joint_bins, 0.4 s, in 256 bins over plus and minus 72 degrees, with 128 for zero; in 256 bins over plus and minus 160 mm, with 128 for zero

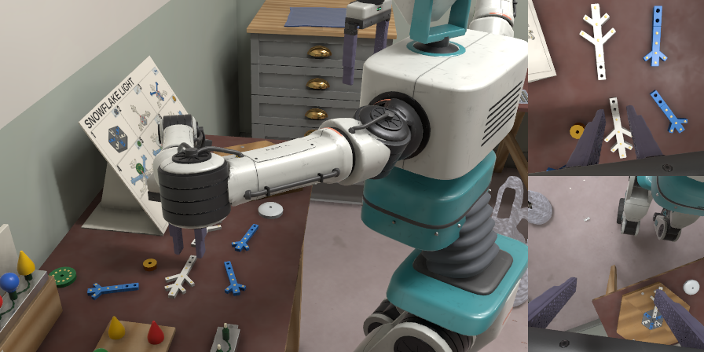R joints -19 138 48 122 -42 81 -124, 317 -196 1073, 0 0 -100, 0 100 0, 128. L joints 111 76 -121 120 -91 78 -24, 370 354 844, 0 -1 -100, -91 -41 0, 36. Torso joints 316. Base. Camera -301 938 1529, 55 -67 -51, -77 -63 0

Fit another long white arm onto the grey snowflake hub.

128 128 128 128 128 128 128 255 127 129 127 127 127 127 128 71 128 128 128 128
